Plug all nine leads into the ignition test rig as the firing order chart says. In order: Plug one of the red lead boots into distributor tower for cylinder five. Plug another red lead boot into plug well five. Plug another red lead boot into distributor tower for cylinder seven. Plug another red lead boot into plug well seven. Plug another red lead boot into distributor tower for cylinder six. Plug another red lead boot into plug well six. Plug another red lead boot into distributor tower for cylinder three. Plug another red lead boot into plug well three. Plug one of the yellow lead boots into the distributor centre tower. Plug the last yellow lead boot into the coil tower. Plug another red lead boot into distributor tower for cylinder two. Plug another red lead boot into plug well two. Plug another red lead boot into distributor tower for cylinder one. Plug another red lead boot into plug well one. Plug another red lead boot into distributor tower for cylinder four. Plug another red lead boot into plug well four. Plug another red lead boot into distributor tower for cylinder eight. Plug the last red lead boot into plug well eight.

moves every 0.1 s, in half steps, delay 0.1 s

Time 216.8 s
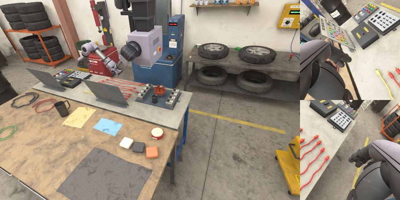C538 R419672689500600500409500542096t515488623i526605624m505606625r484606622l460602603e508664700 L333661608500600500591500458096t515512623i526395624m505394625r484394622l460398603e413664584

hold
R500494500 L500494500
R500482500e500482500 L500482500e500482500
R500466500e500464500 L500464500e500464500
R500452500e498454502 L500452500e498454500
R500448500e495454503 L500450500e496454501
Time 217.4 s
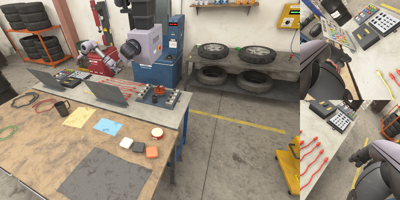C538 R419666689500600500409500542096t515488623i526605624m505606625r484606622l460602603e508658700 L333654608500600500591500458096t515512623i526395624m505394625r484394622l460398603e413658584

R500450500e496454501 L500450500e498454502
R500456502e500456500 L500456500e500456500
R500460500e500458498 L500460500e500458500
R500466500e505460497 L500466500e502462498
R500480500e507472495 L500480500e505474497
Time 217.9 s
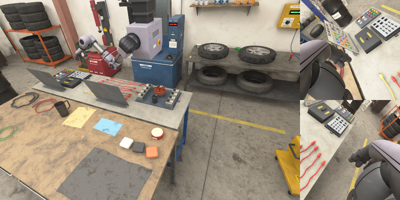C538 R419654689500600500409500542096t515488623i526605624m505606625r484606622l460602603e508646700 L333642608500600500591500458096t515512623i526395624m505394625r484394622l460398603e413646584

hold
hold
hold
hold
L489500476
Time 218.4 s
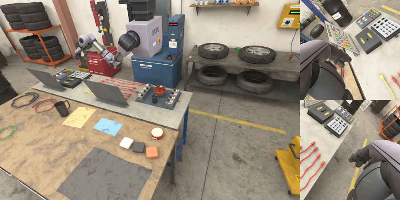C538 R419654689500600500409500542096t515488623i526605624m505606625r484606622l460602603e509645700 L333642608500600500591500458096t515512623i526395624m505394625r484394622l460398603e413645584

L478502448498502500500
L470500420496504499500
L468498406494506499500
L469498396490504500500
L474500393488504500500
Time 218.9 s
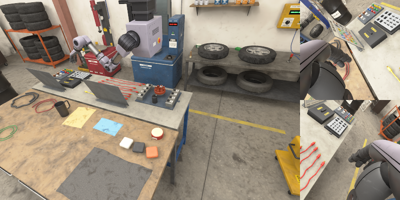C538 R419653689500600500409500542096t515488623i526605624m505606625r484606622l460602603e509645700 L325642588500600495589498455096t515512623i526395624m505394625r484394622l460398603e402648567

R500500500 L480502392486504502500
L484500390483504504500
L491502389479502505500
L499502389475502506500
L510506392472502508500
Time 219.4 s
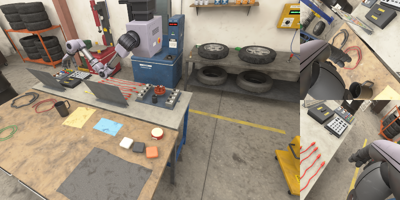C538 R419653689500600500409500542096t515488623i526605624m505606625r484606622l460602603e509645700 L322642558496598479588493453096t515512623i526395624m505394625r484394622l460398603e397651543

L518508394470500510500
L528510397466500509500
L536510398464500511500
L541510401462500510500
L543510405462498508500
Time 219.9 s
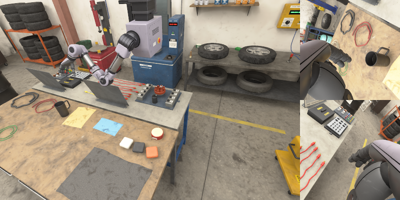C538 R419653689500600500409500542096t515488623i526605624m505606625r484606622l460602603e509645700 L329644530487586451589488456096t515512623i526395624m505394625r484394622l460398603e405657521

L544510410460498508500
L546508412460498508500
L545506416461498506500
L543504420463498506500
L545504420461498506500
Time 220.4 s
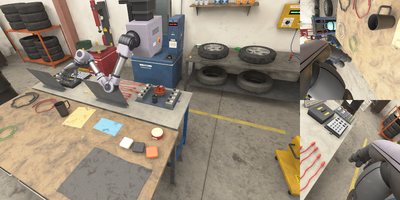C538 R419653689500600500409500542096t515488623i526605624m505606625r484606622l460602603e509645700 L340645506482563424591480463096t515512623i526395624m505394625r484394622l460398603e420658496

L542504425461498504500
L539502429461498502500
L539500433461498502500
L535498441463498502500
L530500450467498503500
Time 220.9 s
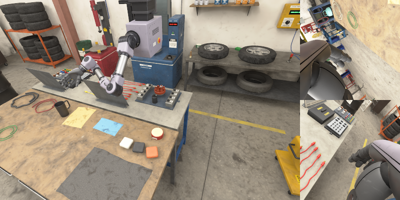C538 R419653689500600500409500542096t515488623i526605624m505606625r484606622l460602603e509645700 L351644487482532407592472472096t515512623i526395624m505394625r484394622l460398603e433641469

L524500459473498502500
L516500472482498501500
L508500487490498500500
hold
L500500500
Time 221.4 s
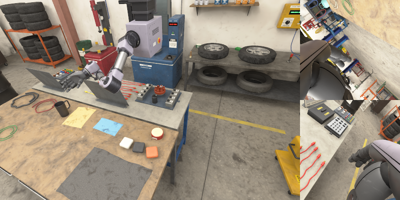C538 R419653689500600500409500542096t515488623i526605624m505606625r484606622l460602603e509645700 L354644481482518403593470478096t515512623i526395624m505394625r484394622l460398603e434629460

hold
hold
hold
R500500500498502500500
R499502496496504501500
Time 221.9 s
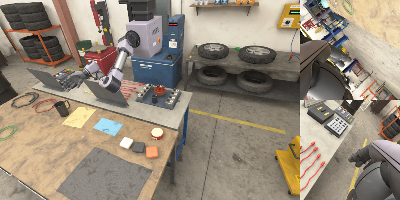C538 R419653689500600499410500543096t515488623i526605624m505606625r484606622l460602603e508645700 L354644481483518403593470478096t515512623i526395624m505394625r484394622l460398603e434628460

R497504493490508502500
R494508489483514504500
R492510487477520505500
R491514482473524504500
R489514480467528503500
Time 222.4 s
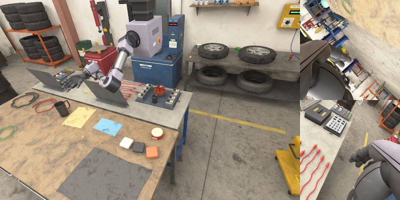C538 R417656686496599484416505555096t515488623i526605624m505606625r484606622l460602603e508647698 L354644481483518403593470478096t515512623i526395624m505394625r484394622l460398603e434628460

R487514478463534504500
R486516476457540504500
R484518473453544503500
R482518473447548502500
R482520473445552500500
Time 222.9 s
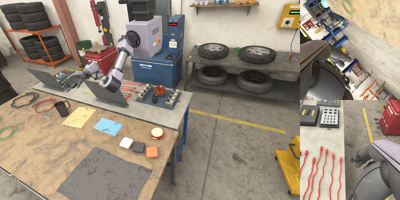C538 R413659678481585451440529574096t515488623i526605624m505606625r484606622l460602603e507652694 L354644481483518403593470478096t515512623i526395624m505394625r484394622l460398603e434628460

R482520473442556497500
R480522473438560495500
R481522477437562490500
R481524477435564486500
R483524479436566484500
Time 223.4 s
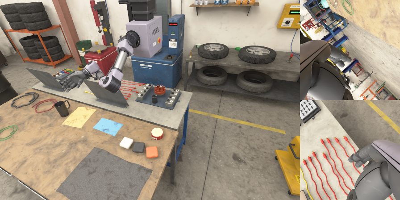C538 R406664670451552430484573566096t515488623i526605624m505606625r484606622l460602603e506658686 L354644481483518403593470478096t515512623i526395624m505394625r484394622l460398603e434628460

R485528479434568480500
R489532482433568476500
R491532482436566472500
R493534481436566468500
R495538479434566466500
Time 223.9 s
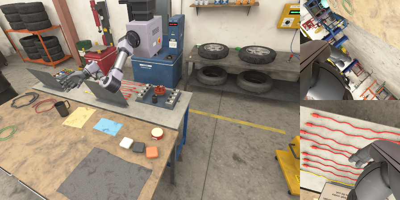C538 R402671666420529447529595509096t515488623i526605624m505606625r484606622l460602603e506664678 L354644481483518403593470478096t515512623i526395624m505394625r484394622l460398603e434628460

R497540477435564464500
R501538478439560462500
R504536476441556461500
R506536475444552459500
R508536473446548459500
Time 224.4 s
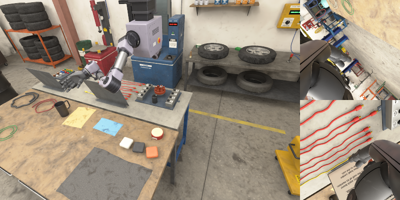C538 R402681661410538476544567440096t515488623i526605624m505606625r484606622l460602603e506668669 L354644481483518403593470478096t515512623i526395624m505394625r484394622l460398603e434628460

R508532471448544460500
R508530471453540460500
R508526471457536463500
R510522473461532466500
R510518475464528468500
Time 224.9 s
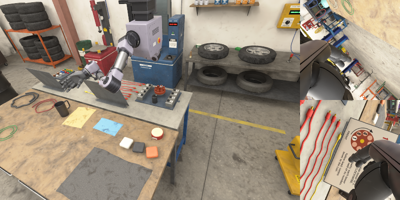C538 R405690654421560487531519407096t515488623i526605624m505606625r484606622l460602603e505671662 L354644481483518403593470478096t515512623i526395624m505394625r484394622l460398603e434628460

R507514479470524473500
R507512481475520476500
R507510483481514481500
R504506488486510488500
R503504492489506490500
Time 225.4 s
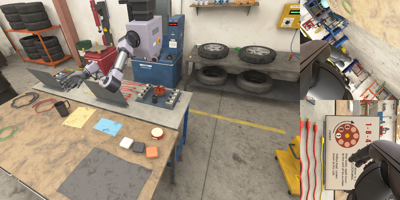C538 R407693649431571485516495401096t515488623i526605624m505606625r484606622l460602603e506672658 L354644481483518403593470478096t515512623i526395624m505394625r484394622l460398603e434628460

R501502496495504495500
hold
hold
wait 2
Rr501492501l500499501
Rr503462496l504480506
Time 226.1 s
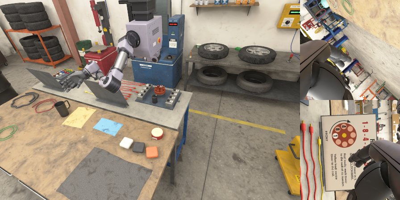C538 R407693648433572484514492401096t515488623i526605624m505606625r484604622l460602603e505672658 L354644481483518403593470478096t515512623i526395624m505394625r484394622l460398603e434628460

Rr505438470l511449497
Rr504449450l512440470
Rr501476456l507463452
Rl502488465
Rr500499493
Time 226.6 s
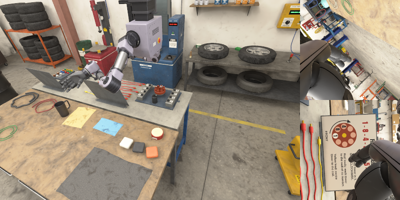C538 R407693648433572484514492401096t515488623i526605624m505606625r489539571l473537564e505672658 L354644481483518403593470478096t515512623i526395624m505394625r484394622l460398603e434628460

Rr500501495l500500495
R508508503499502496500t500503501i500497501m500497500l500501497
R519520505498504488500t500507501i499493501m500493500
R533534509497508477500t500509501i499491501m500490500
R543546513496512471500t500510500i499491500m500490500
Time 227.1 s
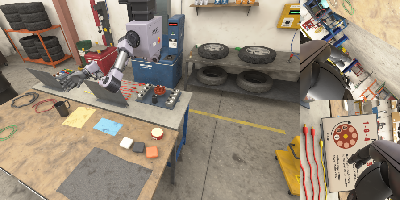C538 R410697649438577485511490401089t515495624i525598626m505599625r489540566l473537560e508672658 L354644481483518403593470478096t515512623i526395624m505394625r484394622l460398603e434628460

R552554516497516467500t500510500i499491500m500490500
R556556517495516465500t500510500i499490500m500490500
R556556517496516463500t500511500i499490500m500489500
R554556514496516463500t500511500i499490500m500489500
R554556514497516465500t500511500i499490500m500489500
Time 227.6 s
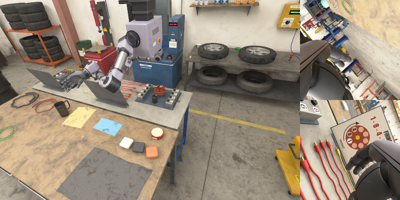C538 R425712654464592489492485401056t515511624i524582626m505582625r489540566l473537560e515670661 L354644481483518403593470478096t515512623i526395624m505394625r484394622l460398603e434628460

R554556514497516465500t500510500i499490500m500489500
R554554514495516465500t500510500i499495500m500495500
R558554515496516463500t500502500i499494500m500495500
R558554515497516465500t500503500
R556552515497518465500i500496499
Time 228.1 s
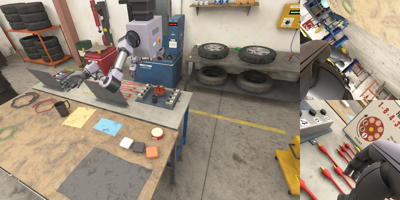C538 R441727657493599488473487405034t515522624i523570626m505571625r489540566l473537560e520669662 L354644481483518403593470478096t515512623i526395624m505394625r484394622l460398603e434628460

R555552512497518465500t501511498i500494498m500495498r500500498l500500498
R553548512497514467500t500501500i500501500m500499500r500500499l500500499
R547542511498512471500r500500501
R533528507499510480500t499496501i500503501m500502501r500500501l500500501
R522518503500506488500
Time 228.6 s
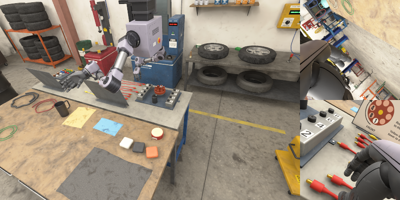C538 R455738660517597485458494409030t515525624i523570626m505569625r489540566l473537559e521668663 L354644481483518403593470478096t515512623i526395624m505394625r484394622l460398603e434628460

R510508502
hold
hold
hold
R514506490500502500500
R529516480
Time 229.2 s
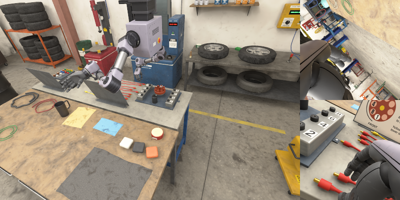C538 R456739660519597485457494410031t515524625i523570626m505569625r489540566l473537560e523668663 L354644481483518403593470478096t515512623i526395624m505394625r484394622l460398603e434628460

R540526474500502498500
R536532477
R520536487
R509538495
R500534500
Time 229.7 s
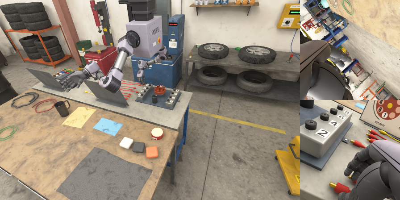C538 R464747655520597485456495410031t515524625i523570626m505569625r489540566l473537560e526668659 L354644481483518403593470478096t515512623i526395624m505394625r484394622l460398603e434628460

R500528500
R500516500
R500508500
hold
Rm500502501
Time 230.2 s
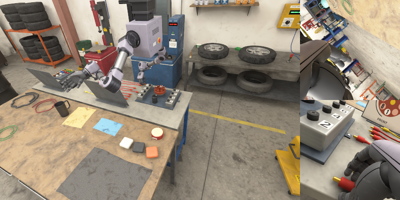C538 R464751655519597484457494410030t515524625i523570626m505568624r489540566l473537560e524669658 L354644481483518403593470478096t515512623i526395624m505394625r484394622l460398603e434628460

hold
Rt500503500i500497500m500501501
Rt500506500i499494500m500497501
Ri499494500
Rt500505500i499494500m500497501
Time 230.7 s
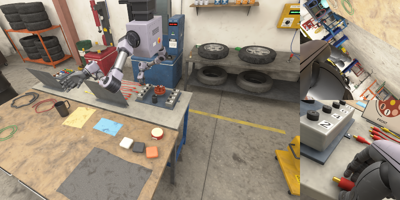C538 R464751655519597484457494410021t515529625i522565626m505566625r489540566l473537560e524669658 L354644481483518403593470478096t515512623i526395624m505394625r484394622l460398603e434628460

Rt500505500i499494500m500496501
Rt500505500i499494500m500495500
Rt500500499i500498500m500495500
Ri500499499m500494500
Rt501509498i499493498m500498499
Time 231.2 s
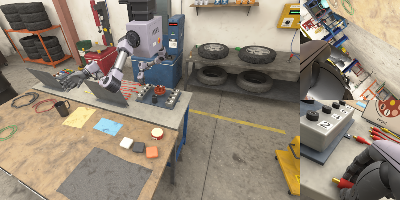C538 R464751655519597484457494410015t515530624i522560626m505560626r489540566l473537560e524669658 L354644481483518403593470478096t515512623i526395624m505394625r484394622l460398603e434628460

Rt502523493i499488496m500494497r500500497l500500498
Rt504533487i499483494m500490494
Rt504535485i499482493m500487494r500500497l500500497
Rt504533485r500500497
Rr500500497l500500498
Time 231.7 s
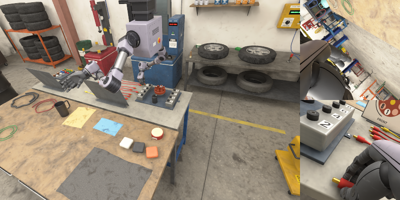C538 R464751655519597484456494410012t514533624i521559626m505560625r489540562l473537556e524669658 L354644481483518403593470478096t515512623i526395624m505394625r484394622l460398603e434628460

Ri498481492r500500497l500500498
hold
Rm500487493r500501497l500501498
R500502500
R498482500r500501498l500501498
R498458500500500500500
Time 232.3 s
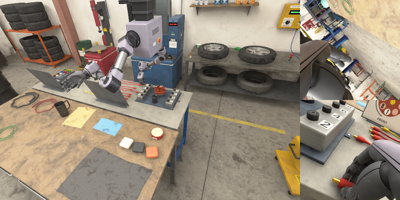C538 R464751655520597484456494410011t514533624i522559626m505560625r488541557l473538553e525669658 L354644481483518403593470478096t515512623i526395624m505394625r484394622l460398603e434628460

R510442498497494508500t505529487i499483493m500488494r500501499l500501498
R523440493493486517500t504525490i499485494m500490495
R534452489492482525500t505528489i499483494m500488495r500501499l500501499
R537464485492478529500t505531487i498482493m500487494
R539474484489478531500t505532485i498481492m500486493
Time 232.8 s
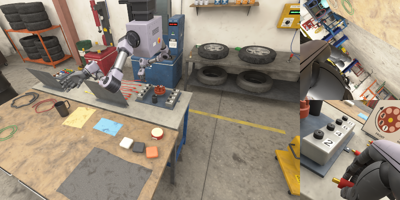C538 R468737653508598482467486407012t514534624i522560626m505561625r488542556l472540551e537663661 L354644481483518403593470478096t515512623i526395624m505394625r484394622l460398603e434628460

R539478482489478531500
R538482479491478531500t505529488i499482493m500487494
R536482477491478531500t504528488i499483493m500488494r500501500
R534482473489478533500t504523491i499485494m500491495
R534484473491480531500t504525490m500490495
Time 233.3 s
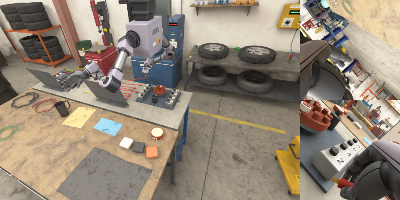C538 R477731647485595473492472404012t514533624i522559626m505561625r488543556l472540551e549657661 L354644481483518403593470478096t515512623i526395624m505394625r484394622l460398603e434628460

R533486471491480531500t504524491m500491496
R533484469491480533500
R533484467491478533500
R534484465491478531500
R534486463491480531500
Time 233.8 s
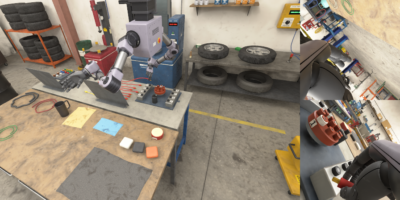C538 R485727639464585462519467408012t515533624i522560626m505561625r488543556l472540551e557652657 L354644481483518403593470478096t515512623i526395624m505394625r484394622l460398603e434628460

R534486465491480533500
R534484465491480533500
R532484464491480531500
R532484462491480533500
R532484462491480533500
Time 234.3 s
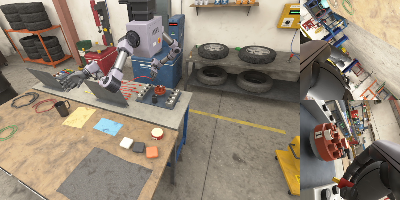C538 R493722629450569448545469416012t515533624i522560626m505560625r488543556l472540551e562648653 L354644481483518403593470478096t515512623i526395624m505394625r484394622l460398603e434628460

R532484462491482533500
R530484462491482533500
R530484464491480533500
R530484462491480533500
R528486462491482531500
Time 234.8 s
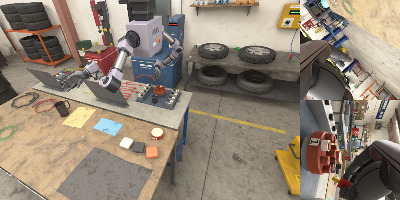C538 R501717619442548434566480428012t516533625i522560626m505560625r488543556l472540551e566646648 L354644481483518403593470478096t515512623i526395624m505394625r484394622l460398603e434628460

R527486458493482533500
R523486455493482533500t501524491
R518488450491482531500
R495498441492486523500t502527489i499483494m500491496
R474508433496492512500t503530487i499482493m500489495
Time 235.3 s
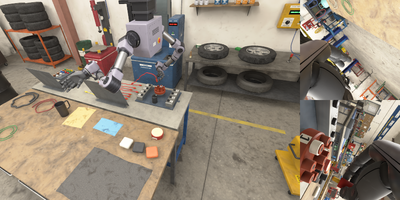C538 R507713606443526422580497440012t515533624i522560626m505560625r488543556l472540551e567647638 L354644481483518403593470478096t515512623i526395624m505394625r484394622l460398603e434628460

R465514440t502527489i499483494m500491496
R470516457500498502500t503530487i499482493m500489495
R485510479t503533485i498480492m500488494
Rt503529488i499482493m500489495
Rt503531486i498481492
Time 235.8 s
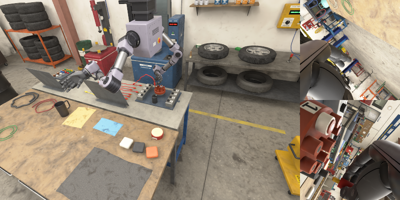C538 R500716594444522420582499442011t515533624i522560626m505560625r488543556l472540551e562651628 L354644481483518403593470478096t515512623i526395624m505394625r484394622l460398603e434628460

Rt503528488i499482493m500490495
Rt503526490i499484494m500491496
Rt502523491i499485494m500492496
hold
hold
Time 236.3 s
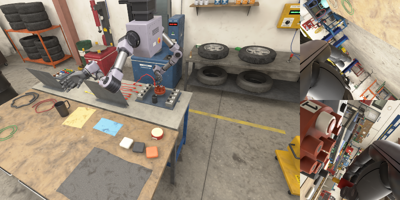C538 R500716595444523420582499442012t515533624i522560626m505560625r488543556l472540551e562651628 L354644481483518403593470478096t515512623i526395624m505394625r484394622l460398603e434628460

hold
R506522499506500501500
R510542500512500502500
R508538499t503527490i499483494m500490496
R504524501t504529488i498482493m500489495
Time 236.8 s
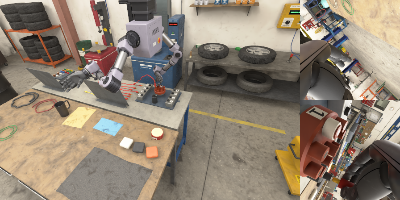C538 R502721595444526422582502442012t514533624i522560626m505560625r488543556l472540551e561652628 L354644481483518403593470478096t515512623i526395624m505394625r484394622l460398603e434628460

R500518500t504532485i498480491m500487494
R500516500
hold
R500504500i498480492
hold
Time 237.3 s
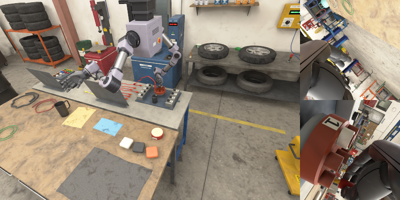C538 R502725594444526422582502442011t514534624i522560626m505560625r488543556l472540551e560653628 L354644481483518403593470478096t515512623i526395624m505394625r484394622l460398603e434628460

hold
hold
R498504502
R498508502
R498508502
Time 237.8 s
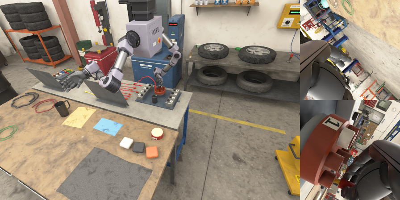C538 R502725595444526422582502442011t514534624i522560626m505561625r488543556l472540551e559654628 L354644481483518403593470478096t515512623i526395624m505394625r484394622l460398603e434628460

R498506502
hold
Rt506531486i498479491
hold
hold
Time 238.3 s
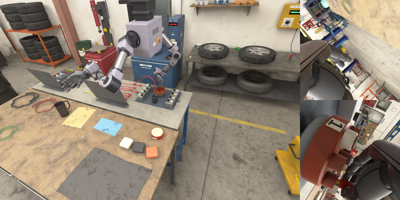C538 R502726595444526422582502442011t514534624i522560626m505560625r488543556l472540551e559654628 L354644481483518403593470478096t515512623i526395624m505394625r484394622l460398603e434628460

hold
R500500500
hold
R500500500500500500500
hold
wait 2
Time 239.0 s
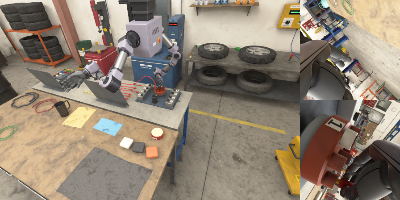C538 R502725595444526422582502442011t515534624i522560626m505560625r488543556l472540551e559654628 L354644481483518403593470478096t515512623i526395624m505394625r484394622l460398603e434628460

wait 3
Rt503521492i499486495m500492497
Rt501505499i500497499m500498499
Rt500499500i500501500m500501500
hold
Ri500501500m500501500
Rt500500499m500501500
Rt500497500i500503500m500504500
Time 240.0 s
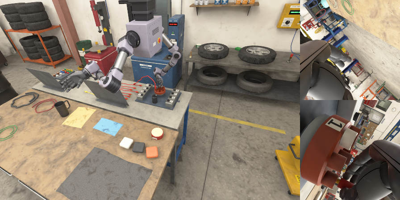C538 R501725595444526422582502442016t515531625i522562626m505562625r488543556l472540551e559654628 L354644481483518403593470478096t515512623i526395624m505394625r484394622l460398603e434628460

Rt500494500i501506499m500506500r500498504l500499503
Rt500495500i500504499m500504500r500499505l500499504
Rt500498500m500501500r500499505l500499505
Rt500501500r500499505l500499505
R501502504r500499504
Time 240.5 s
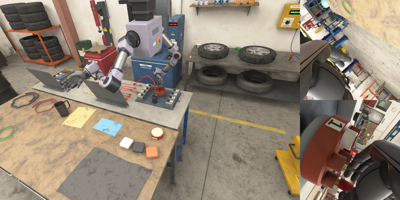C538 R502725595444526422582502442026t515526624i522567625m505567625r488542561l473539556e559654628 L354644481483518403593470478096t515512623i526395624m505394625r484394622l460398603e434628460

R503502507r500499504l500499503
R505502509
R505502509
R507500507498502500500
R505500507496502499500
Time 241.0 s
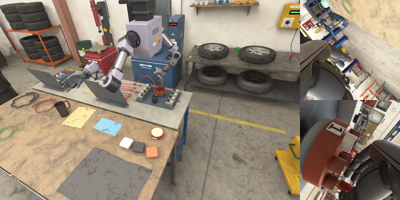C538 R502726596444526422582502442025t515527624i522567625m505567625r489541566l473537560e559654630 L354644481483518403593470478096t515512623i526395624m505394625r484394622l460398603e434628460

R504500503496500499500
hold
R500500500
hold
hold
hold
